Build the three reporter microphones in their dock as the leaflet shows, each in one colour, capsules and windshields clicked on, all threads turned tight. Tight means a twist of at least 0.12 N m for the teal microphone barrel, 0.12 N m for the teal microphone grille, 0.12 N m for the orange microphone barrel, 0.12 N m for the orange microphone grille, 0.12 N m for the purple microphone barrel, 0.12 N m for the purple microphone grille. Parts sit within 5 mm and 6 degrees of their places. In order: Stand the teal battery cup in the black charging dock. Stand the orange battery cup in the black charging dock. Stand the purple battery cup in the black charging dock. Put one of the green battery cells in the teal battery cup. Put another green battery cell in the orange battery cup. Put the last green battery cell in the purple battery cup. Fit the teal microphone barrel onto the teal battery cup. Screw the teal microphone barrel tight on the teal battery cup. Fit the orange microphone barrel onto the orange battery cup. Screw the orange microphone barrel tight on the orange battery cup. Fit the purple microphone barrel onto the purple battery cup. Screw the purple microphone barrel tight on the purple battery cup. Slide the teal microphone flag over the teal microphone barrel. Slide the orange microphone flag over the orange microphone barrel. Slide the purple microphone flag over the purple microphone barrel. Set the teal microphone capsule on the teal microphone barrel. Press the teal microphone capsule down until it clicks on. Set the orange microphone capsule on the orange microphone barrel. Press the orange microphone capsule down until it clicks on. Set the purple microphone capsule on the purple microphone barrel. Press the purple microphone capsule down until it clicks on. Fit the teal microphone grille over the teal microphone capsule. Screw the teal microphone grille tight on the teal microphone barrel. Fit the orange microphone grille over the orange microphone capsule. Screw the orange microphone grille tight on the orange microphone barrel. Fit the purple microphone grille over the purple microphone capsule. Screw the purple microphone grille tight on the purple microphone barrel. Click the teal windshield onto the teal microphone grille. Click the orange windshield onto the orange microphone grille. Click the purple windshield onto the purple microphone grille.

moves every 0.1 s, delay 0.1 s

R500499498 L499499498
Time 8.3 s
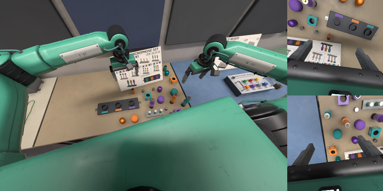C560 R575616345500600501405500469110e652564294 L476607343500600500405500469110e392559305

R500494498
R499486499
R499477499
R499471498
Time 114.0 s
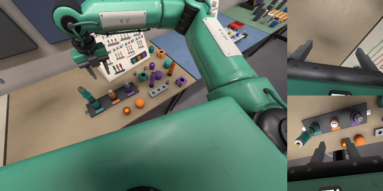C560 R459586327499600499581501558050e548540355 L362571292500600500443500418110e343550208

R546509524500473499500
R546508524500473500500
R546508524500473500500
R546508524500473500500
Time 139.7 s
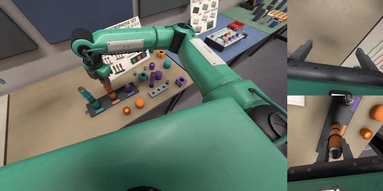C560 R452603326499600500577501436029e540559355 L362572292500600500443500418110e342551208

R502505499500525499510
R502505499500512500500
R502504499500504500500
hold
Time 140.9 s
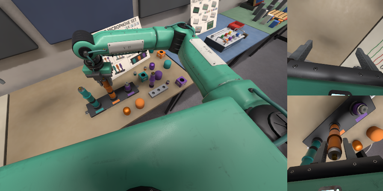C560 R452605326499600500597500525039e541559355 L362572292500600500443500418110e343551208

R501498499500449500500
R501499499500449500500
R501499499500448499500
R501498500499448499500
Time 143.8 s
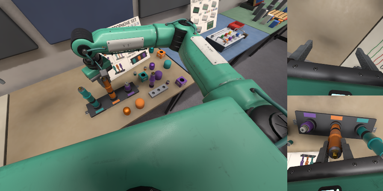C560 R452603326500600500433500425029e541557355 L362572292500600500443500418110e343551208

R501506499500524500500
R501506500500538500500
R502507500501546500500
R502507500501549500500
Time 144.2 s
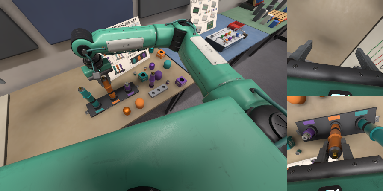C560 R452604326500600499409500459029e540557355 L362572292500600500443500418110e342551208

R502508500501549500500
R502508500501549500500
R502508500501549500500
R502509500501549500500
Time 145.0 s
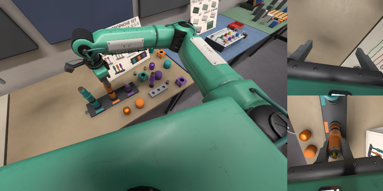C560 R452604326499600499451500587029e540558355 L362572292500600500443500418110e342551209

R502511500501549499500
R502511499501549499500
R502512499501549499500
R502512499501550499500
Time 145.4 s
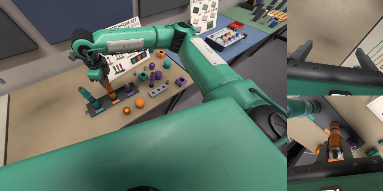C560 R452604326499600500522500598029e540559355 L362572292500600500443500418110e342551209

R503512499500543499500
R503513500500531499500
R502514499500523499500
R502515499500520499500
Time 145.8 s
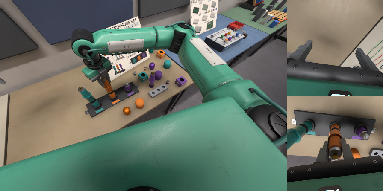C560 R452604327499600500570501571029e540559355 L362572292500600500443500418110e342551209

R502515499500521499500
R502516499500525499500e498512499
R502516499500527499500e499515499
R502516499500528499500e499513499
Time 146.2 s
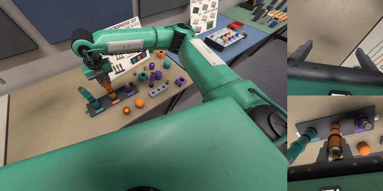C560 R452603327499600500592501538029e540560355 L362571292500600500443500418110e342551209

R502517499500528499500e499511499
R502517499500528499500e499511499
R502518499500528499500e499511499
R502518499500528499500
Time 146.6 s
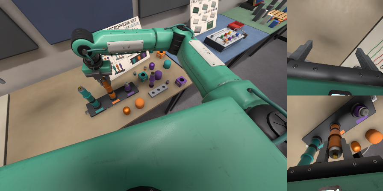C560 R452604327499600500600501503029e540561355 L362571292500600500443500418110e342551209

R502519499500528499500
R502519499500528499500
R502519499500524500500
R500498500500491500500
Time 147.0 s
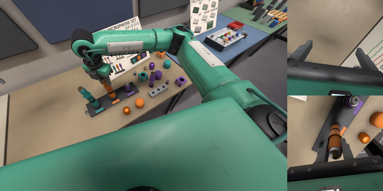C560 R452604327499600500593501463029e539562355 L362571292500600500443500418110e342551209

hold
R501497500
hold
hold
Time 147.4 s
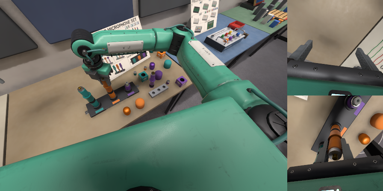C560 R452604326499600500597501475029e540561354 L363571292500600499443500418110e343550208

hold
hold
R501499499500500500521
R501499499
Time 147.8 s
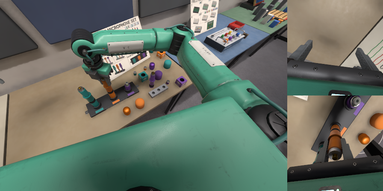C560 R452604326499600500597501475032e540561354 L362571292500600500443500418110e343550208

hold
hold
R501496500
R502487499
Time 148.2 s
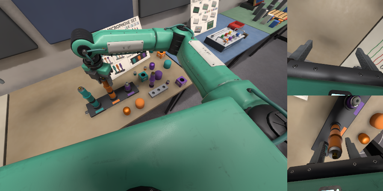C560 R452603326499600500597501475050e540561354 L362571292500600500443500418110e343550208

R502474499e500479501
R502462499e500462500
R504458500500497500500
R509465502500490500500e507469499
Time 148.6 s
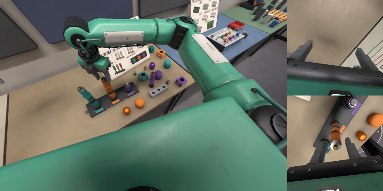C560 R452591326499600501597501476050e540548354 L362571291500600500443500418110e343550208

R518477507499480500500e519476501
R529489511499468500500e530492504
R537500514500459500500
R540507515500455500500
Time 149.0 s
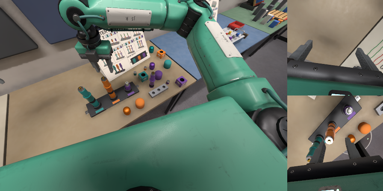C560 R461583330499600500599501513050e553544356 L363572292500600500443500418110e343550208

R540511515500453500500
R540514515500453500500
R541515515500453500500
R541516515500453500500
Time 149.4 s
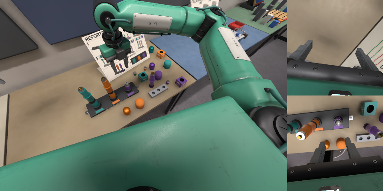C560 R478589338499600500567501574050e571551356 L362572292500600500443500418110e342551208

R540516515500453500500
R540515515500453500500
R540515515500453500500
R540516515500453500500
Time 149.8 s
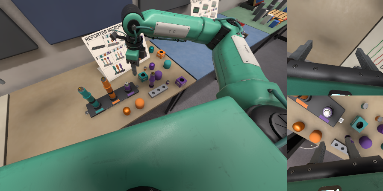C560 R498597346499600500493500600050e590558352 L362572291500600500443500418110e342551208

R539515515501455500500
R536514513501459500500e535505485
R529511511500466499500
R519507507500477499500
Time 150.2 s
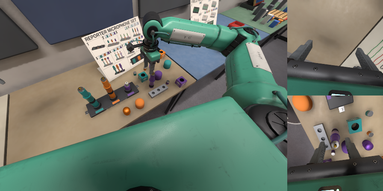C560 R511602351499600500441499581050e605561346 L362572292500600500443500418110e342551208

R510504503500487500500
R505501501
hold
hold
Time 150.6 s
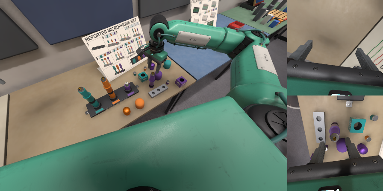C560 R515604353499600500428499570050e608561345 L362572292500600500443500418110e342551208

hold
hold
R501506498
R502513498500500499500
R502521499
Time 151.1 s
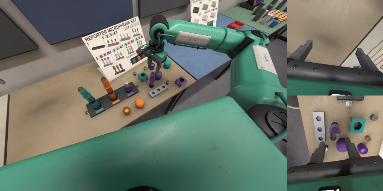C560 R515606353499600500429500570050e608563345 L362572292500600500443500418110e342551208

R501528499
R501531499
R501529499
R501519499
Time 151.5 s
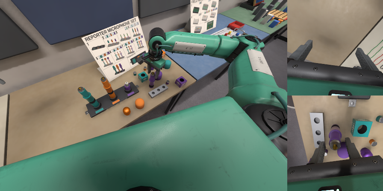C560 R515620353500600500429500570050e608569344 L362572292500600500443500418110e342551208

R501509500
R501503500
hold
hold
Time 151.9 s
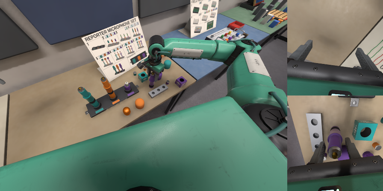C560 R515622353500600500429500570050e608570344 L362572292500600500443500418110e342551208

R501499499500500500469
hold
hold
hold
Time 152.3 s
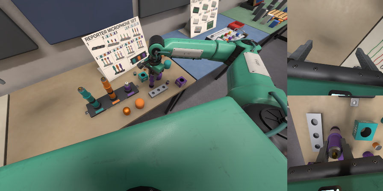C560 R515622353500600500429500570029e608570344 L362572292500600500443500418110e342551208

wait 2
R500491499500499500500
R498481498500496500500
R488472496500486501500
R478466493500474501500e478484513
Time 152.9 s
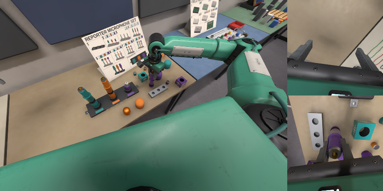C560 R513615352500600500422500562029e605567345 L362572292500600499443500418110e342551208

R469466491500464500500e468483517
R464469489500458500500e461485517
R462471489500455500500e458486516 Le500500503
R461471489500454500500
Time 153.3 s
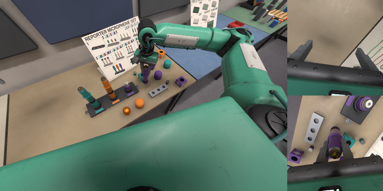C560 R500604348500600500401500515029e590560352 L362572292500600499443500418110e342551208

R462474488500455500500
R463477489500456500500e458485509 Le500499502
R466487490500459500500e464478505
R471496491500464501500e470483503 Le500500503
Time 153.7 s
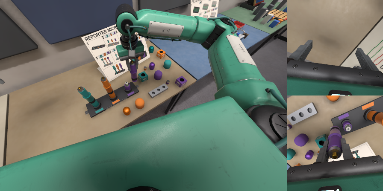C560 R483592344501600500414500449029e572551356 L362571291500600500443500418110e342551208

R480500494500474501500
R489500496500484501500
R496501497500493500500
hold
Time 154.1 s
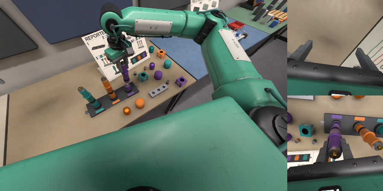C560 R475593341500600500436500423029e566550356 L362571292500600500443500418110e342550208

R501499499500500500500
hold
R502500500
R501504501
R500509501
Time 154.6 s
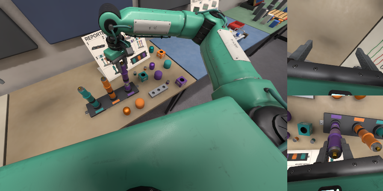C560 R475593341500600500437500423029e566551356 L362571292500600500443500418110e342550208

R500512501500500501500
R501513500
R502513499
R502512499
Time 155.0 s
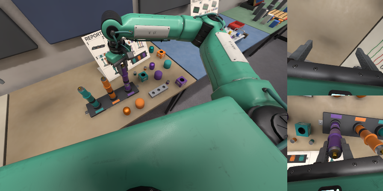C560 R474600342499600500437500423029e566554356 L362571291500600500443500418110e342550208

R501510499
R501507499
R501503499
hold
